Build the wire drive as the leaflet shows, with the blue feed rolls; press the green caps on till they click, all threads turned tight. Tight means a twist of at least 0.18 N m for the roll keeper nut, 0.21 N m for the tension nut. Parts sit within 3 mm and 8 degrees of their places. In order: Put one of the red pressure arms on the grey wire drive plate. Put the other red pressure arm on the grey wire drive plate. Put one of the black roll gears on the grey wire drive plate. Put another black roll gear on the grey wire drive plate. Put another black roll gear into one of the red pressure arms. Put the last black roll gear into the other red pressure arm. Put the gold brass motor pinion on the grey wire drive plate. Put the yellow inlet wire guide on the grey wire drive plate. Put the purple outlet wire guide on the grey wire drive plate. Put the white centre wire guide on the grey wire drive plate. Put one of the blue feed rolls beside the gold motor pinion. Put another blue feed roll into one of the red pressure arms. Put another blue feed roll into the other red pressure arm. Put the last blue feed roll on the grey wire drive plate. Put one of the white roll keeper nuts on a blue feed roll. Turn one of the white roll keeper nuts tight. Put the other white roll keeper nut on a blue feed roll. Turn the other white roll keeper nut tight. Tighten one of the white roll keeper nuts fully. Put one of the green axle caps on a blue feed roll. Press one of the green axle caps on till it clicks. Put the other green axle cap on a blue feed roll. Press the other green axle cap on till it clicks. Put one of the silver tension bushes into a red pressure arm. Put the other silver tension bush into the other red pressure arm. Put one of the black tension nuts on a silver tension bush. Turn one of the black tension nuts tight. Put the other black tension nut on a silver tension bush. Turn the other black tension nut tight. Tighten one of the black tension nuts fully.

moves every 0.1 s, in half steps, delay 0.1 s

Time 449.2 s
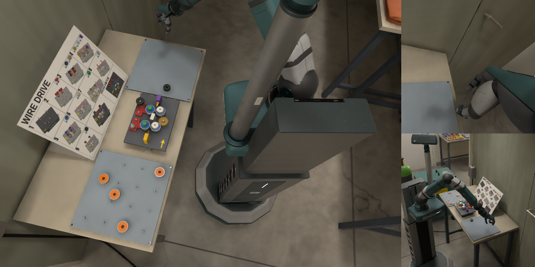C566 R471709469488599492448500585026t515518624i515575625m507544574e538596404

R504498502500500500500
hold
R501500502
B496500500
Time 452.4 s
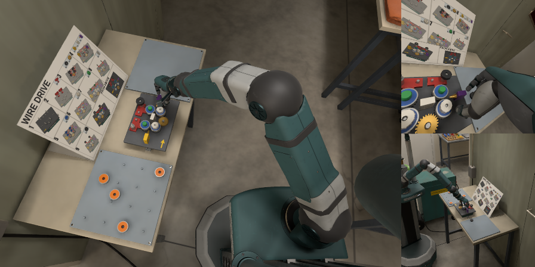C566 R474710378487599493450500587026t515518624i515575625m507544574e540597311

R515536564500510500500
R516538569500510500500
R516536569501510502500
R517534563501508502500
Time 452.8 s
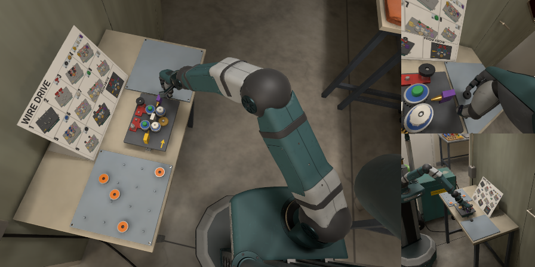C566 R477718391487599493456501590026t515518624i515575625m507544574e539607319

R515528554500506500500
R514524543500506500500
R510518533
R506510518
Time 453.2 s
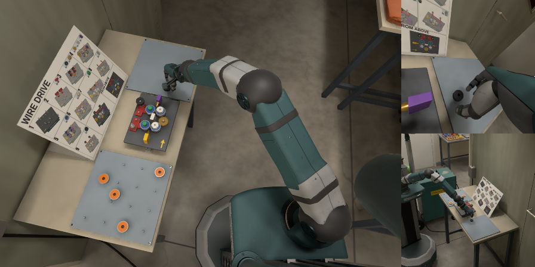C566 R479724403487599493461501592026t515518624i515575625m507544574e540616326

R503502508
R501500502501500502500
hold
hold
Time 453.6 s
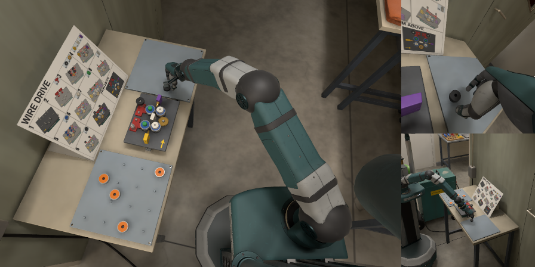C566 R480725406487599494462500592026t515518624i515575625m507544574e540618327

R490514503
R477530506500498500500
R477538506500496500500
R482536504
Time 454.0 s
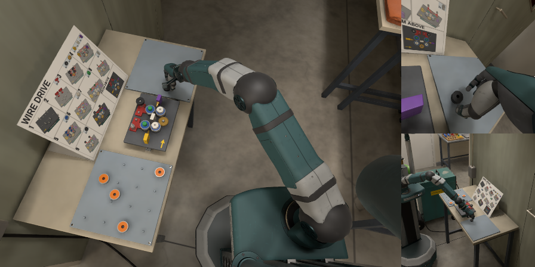C566 R478728406486599494461500592026t515518624i515575625m507544574e538622328

R491530502
R497522500
R500512500
hold
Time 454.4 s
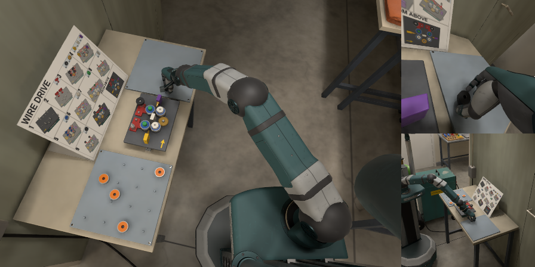C566 R475736407486599494460500592026t515518624i515575625m507544574e536628329

hold
Rt500506500i500496500
hold
Ri500496500
Rt500504500i500496500
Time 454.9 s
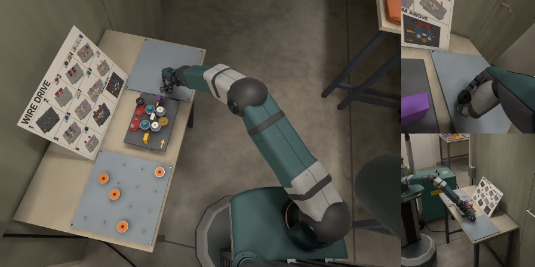C566 R475736407486599494460500592023t515521624i515573625m507544574e536629329

Rt500503500i500496500
Rt500503500i500496500
Rt500501500i500498500
Rt501505499i501495499m500500498
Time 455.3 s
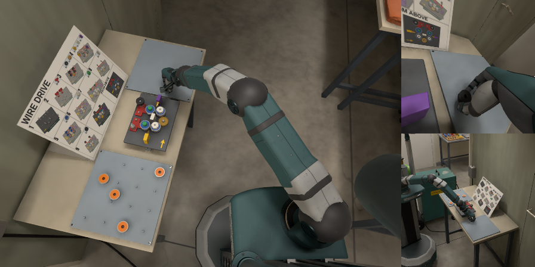C566 R475736407486599494460500592017t515525624i515569625m507544574e536629329

Rt501507498i501493498m500500497
Rt501508498i501492498m500500497
Rm500500497
Rt500508499m500500497
Rm500500497
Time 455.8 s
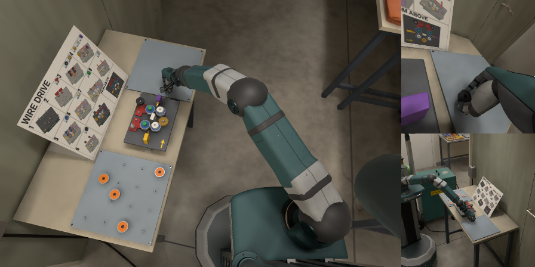C566 R475736407486599494460500592015t515526624i515568625m507544571e536629329

R502496499m500500497
R502480499
R499460498m500500497
R497440492500498500500
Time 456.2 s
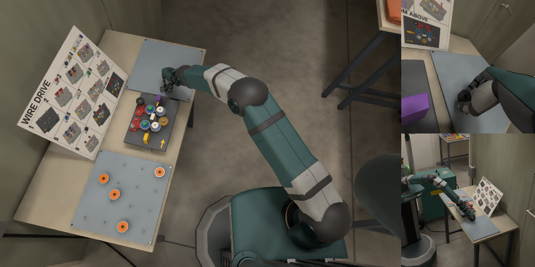C566 R475735407486599494460500592015t515526624i515568625m507544567e537627329

R493428485m500500497
R485420471500496500500
R477420455499492498500
R467432439499490498500
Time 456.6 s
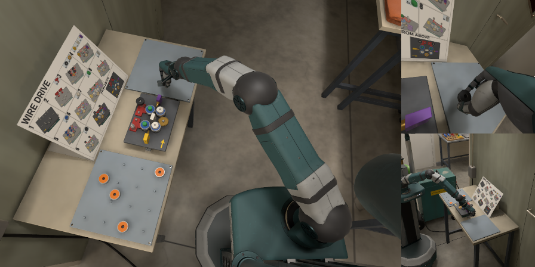C566 R473719403486599494458499591015t515526624i515568625m507544564e538616324

R460448427500488500500
R455466418500486500500
R453478412499484498500
R452490410499484498500
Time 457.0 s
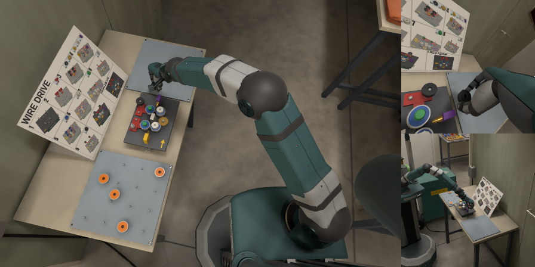C566 R467708390487599493452499587015t515526624i515568625m507544563e537604315

R452498410500484500500
R450504412500484500500
R452510413498484501500
R458514421497486500500
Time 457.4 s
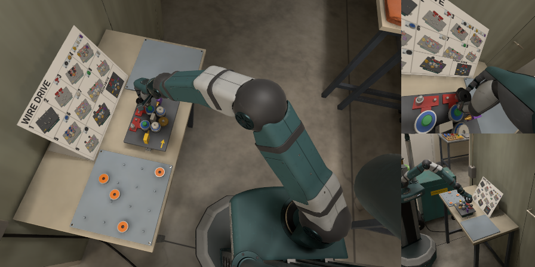C566 R457706371488599492441499581015t515526624i515568625m507544563e533600307

R465512433499488498500
R471512447500490500500
R478510459500492500500
R487506474
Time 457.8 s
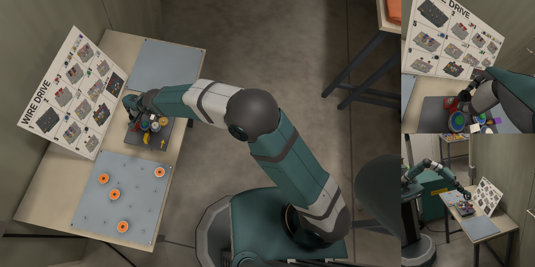C566 R449709356489599490433500574015t515526624i515568625m507544563e529600302

hold
R499500498
hold
hold
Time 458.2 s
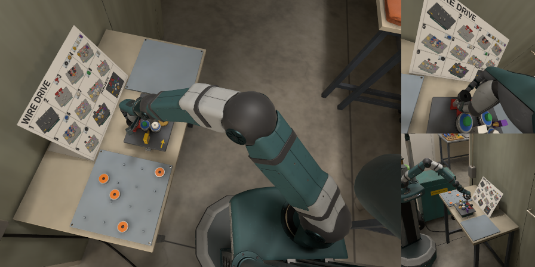C566 R446710351490599490431500572015t515526624i515568625m507544563e528600301

R500504500497504502500
R501508502494508502500
R501510502
R500510500
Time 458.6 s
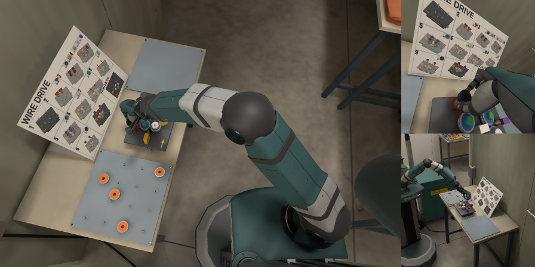C566 R446711351488599487434502575015t515526624i515568625m507544563e528600301

R500510500
R500510500
R501510502
R503510500
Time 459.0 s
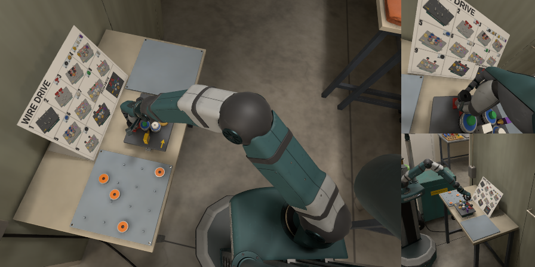C566 R446714351488599487434502575015t515526624i515568625m507544563e527602301

R502508499
R500504500
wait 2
Rt500505499i501496500m500501499
Rt500501500i500499500m500501500
Rt500498500i500501500m500499500
Rt500496500i500503500m500499501
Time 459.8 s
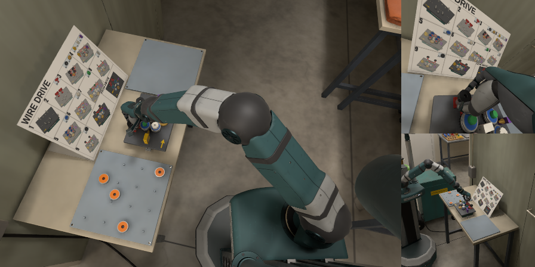C566 R446715351488599488434502575017t516525625i515569625m507545563e527603302

Ri500503500
hold
Rt500498500m500500504
Rt500499500m500500506
Rm500499507
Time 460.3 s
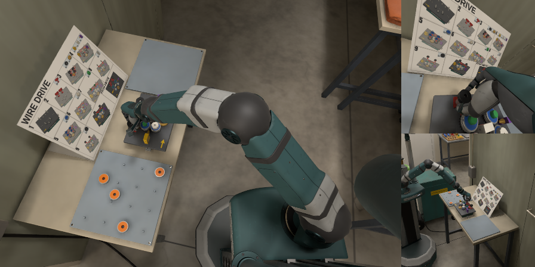C566 R446715351488599487434502575021t515521625i515572625m507544565e526603302

Rm499500506
Ri500501500m499500504
Rm500501503
Rm500500502
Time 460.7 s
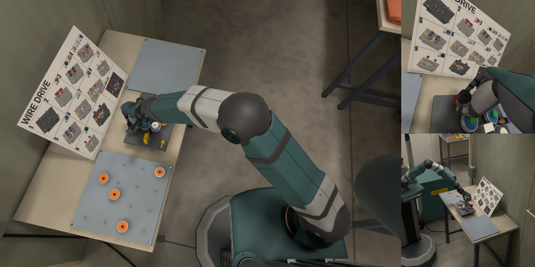C566 R446715351488599487434502575022t515521625i515573625m506543573e526603302

R504500502t500502500i500499500
R514504512501502502500t500506499i500495499m500500499
R517508522502504503500t500502500i500499500m500501500
R502504529501504502500t500499500i500499500
